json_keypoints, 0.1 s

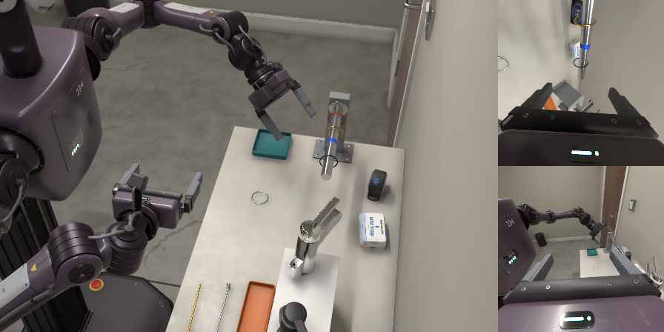R 374 -142 439, 1 98 -21, 100 -1 2, 110. L 554 255 245, 67 -48 -56, 64 0 77, 110. Camera 703 -902 1303, -15 68 -72, 98 21 -1
{"right": {"points": [373.0, -258.8, 465.0, 309.4, -141.1, 438.2, 439.4, -142.2, 440.4]}, "left": {"points": [472.9, 312.5, 312.0, 595.3, 255.0, 294.4, 512.5, 255.2, 194.8]}}

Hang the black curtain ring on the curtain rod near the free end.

{"right": {"points": [373.3, -258.9, 465.0, 309.9, -141.1, 438.1, 439.9, -142.3, 440.4]}, "left": {"points": [467.1, 314.8, 317.6, 589.4, 257.1, 300.0, 506.4, 257.2, 200.4]}}
